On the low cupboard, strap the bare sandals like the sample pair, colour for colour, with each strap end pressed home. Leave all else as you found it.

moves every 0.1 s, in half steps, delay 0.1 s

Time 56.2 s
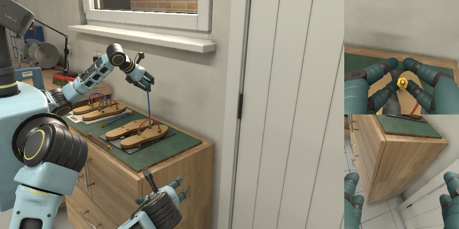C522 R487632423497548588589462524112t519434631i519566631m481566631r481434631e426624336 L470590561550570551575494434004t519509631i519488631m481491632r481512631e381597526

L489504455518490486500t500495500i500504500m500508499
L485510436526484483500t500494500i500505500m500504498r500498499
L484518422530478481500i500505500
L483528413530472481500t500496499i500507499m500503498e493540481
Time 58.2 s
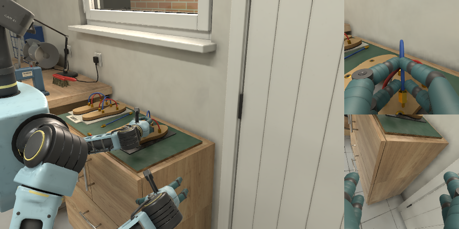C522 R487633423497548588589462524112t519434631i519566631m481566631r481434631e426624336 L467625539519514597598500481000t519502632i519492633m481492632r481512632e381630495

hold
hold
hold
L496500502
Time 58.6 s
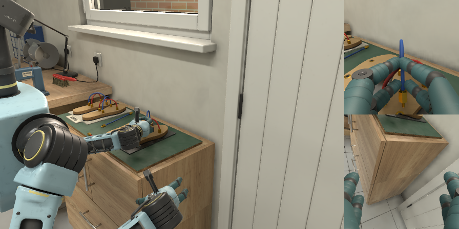C522 R487633423497548588589462524112t519434631i519566631m481566631r481434631e426624336 L467625539519514597598500481000t519502632i519492633m481492632r481512632e381630495

hold
hold
hold
hold
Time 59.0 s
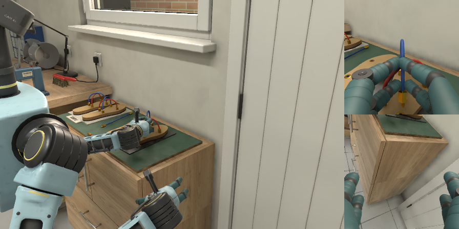C522 R487633423497548588589462524112t519434631i519566631m481566631r481434631e426624336 L466625539519514597598500481000t519502632i519492633m481492632r481512632e381630495

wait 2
L494504495t500481489i500528483m500528483r500472485
L489510488t500471479i500542465m500542466r500458468
L489516488t500463468i500549447m500549447r500450450
L492516491t500463467i500549446m500549446r500450449
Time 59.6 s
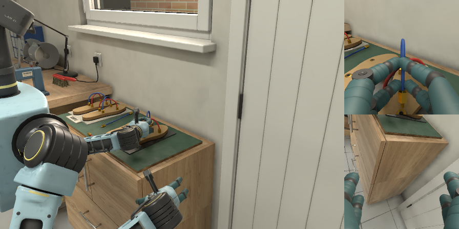C522 R488633423497548588589462524112t519434631i519566631m481566631r481434631e426624336 L466626539519514597598500481000t518502632i519493633m481493632r481511632e381630495

L495512490t500464468m500549446
L496506486
L496502483t500465469
L495502482e496508483
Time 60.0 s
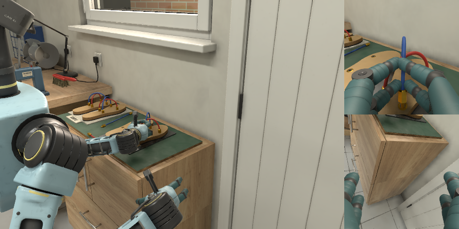C522 R488633423497548588589462524112t519434631i519566631m481566631r481434631e426624336 L465628537519514597598500481000t518501631i519492633m481493632r481511632e380631494

L495506482e496512478
L495508482e496512475
Le496510480
L498508490
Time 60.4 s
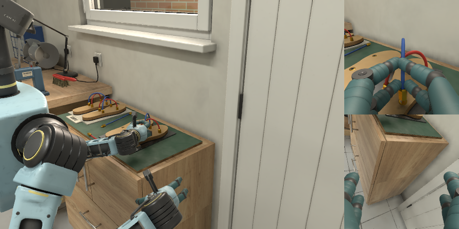C522 R487632423497548588589462524112t519434631i519566631m481566631r481434631e426624336 L465627535519513597598499481000t518501631i519492633m481493632r481511632e379632491

hold
hold
hold
hold
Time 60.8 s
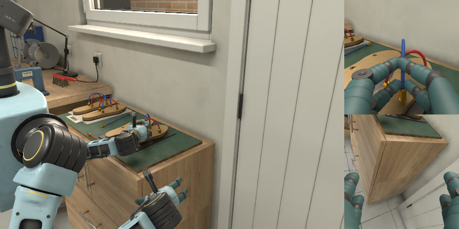C522 R487632423497548588589462524112t519434631i519566631m481566631r481434631e426624336 L465627534519513597598499481000t518501631i519492633m481493632r481511632e379633490

hold
L499496499
L500486506
L506486527
L510486546
L508492542
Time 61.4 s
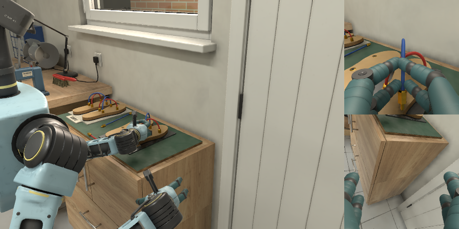C522 R488633423497548588589462524112t519434631i519566631m481566631r481434631e426624335 L465626535519514597598500481000t518501631i519492633m481493632r481511632e380632490

hold
L499498510
hold
hold
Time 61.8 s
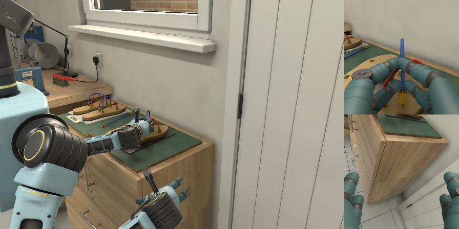C522 R487632423497548588589462524112t519434631i519566631m481566631r481434631e426624335 L466625540519514597598500481000t518501631i519492633m481493632r481511632e381631492

hold
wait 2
L497500500
L494508495
L491514489
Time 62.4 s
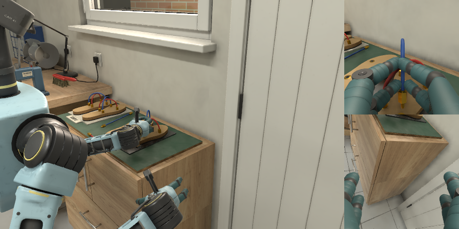C522 R488633423497548588589462524112t519434631i519566631m481566631r481434631e426624336 L466625540519514597598500481000t518501631i519492633m481493632r481511632e381631492

L491518489
L494518492
L495514490
L495506485
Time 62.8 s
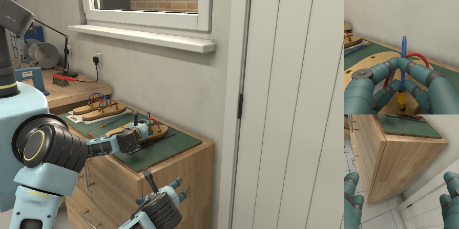C522 R487632423497548588589462524112t519434631i519566631m481566631r481434631e426624336 L465628538519514597598500481000t518501631i519492633m481493632r481511632e380632491

L495502482
L494504479
L494506479
L496506480
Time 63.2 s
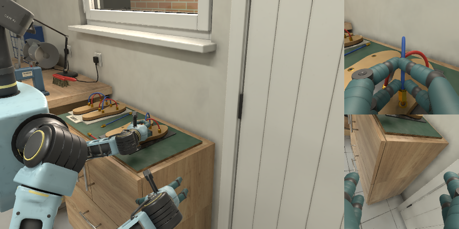C522 R487632423497548588589462524112t519434631i519566631m481566631r481434631e426624336 L465628536519513597598499481000t518501631i519492633m481493632r481511632e379633490

L496506486
hold
hold
L498506496
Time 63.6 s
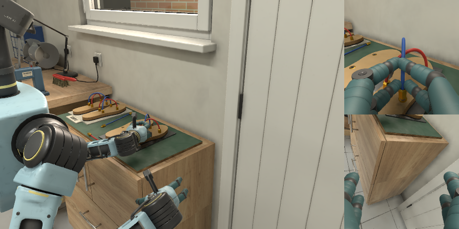C522 R487633423497548588589462524112t519434631i519566631m481566631r481434631e426624336 L465628534519513597598499481000t518501631i519492633m481493632r481511632e379633489

hold
hold
hold
L500518497
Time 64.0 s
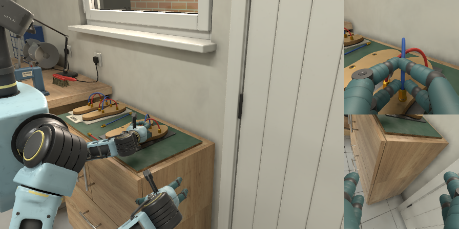C522 R487632423497548588589462524112t519434631i519566631m481566631r481434631e426624336 L465628534519513597598499481000t518501631i519492633m481493632r481511632e379633489

L500528497
L500534497
L500534497e496500502
L500528500
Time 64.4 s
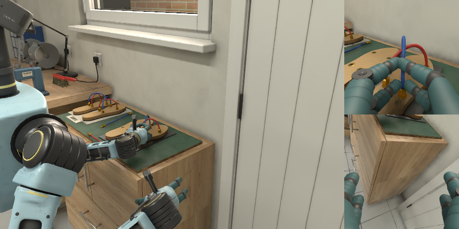C522 R487632423497548588589462524112t519434631i519566631m481566631r481434631e426624336 L465630534519512597598499481000t518501631i519492633m481493632r481511632e379633489

hold
hold
hold
L499510499
L497498497
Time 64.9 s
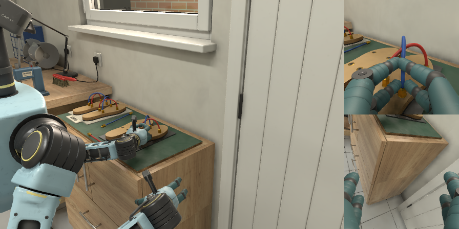C522 R487632422497547588589462524112t519434631i519566631m481566631r481434631e426624336 L465631534519512597598499481000t518501631i519492633m481493632r481511632e379633490

L497492497
L497490497
L497492497
hold
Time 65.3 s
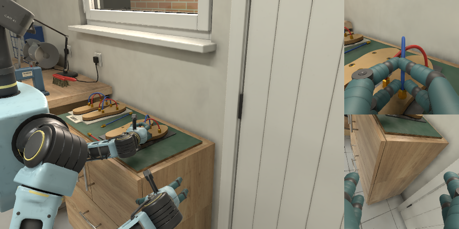C522 R488633423497548588589462524112t519434631i519566631m481566631r481434631e426624336 L465629534519514597598500481000t518501631i519492633m481493632r481511632e379633490

hold
hold
hold
hold
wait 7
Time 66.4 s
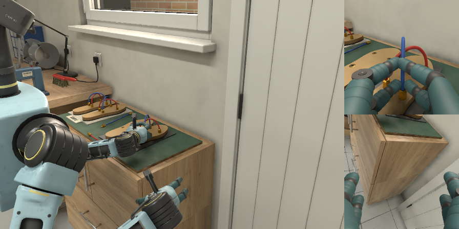C522 R488633423497548588589462524112t519434631i519566631m481566631r481434631e426624336 L465629534519514597598500481000t518501631i519492633m481493632r481511632e379633490

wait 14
Lt500470476i500545456m500545457r500454459
Lt500489491i500525482m500525482r500473483
Lt500510499i500499496m500498496r500498497
Lt500515501i500491499m500491499r500506500
Lm500490499r500507500
Lr500507500
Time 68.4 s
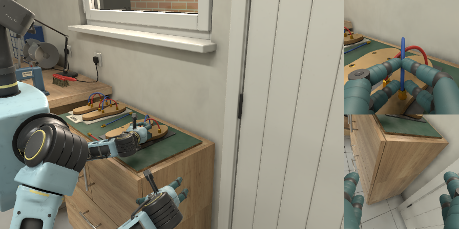C522 R488633423497548588589462524112t519434631i519566631m481566631r481434631e426624336 L465629534519514597598500481002t518509630i519491630m481490630r481512631e379633490

Lm500497500r500503500
Lt500501500r500501500
Lr500499500
L499498499
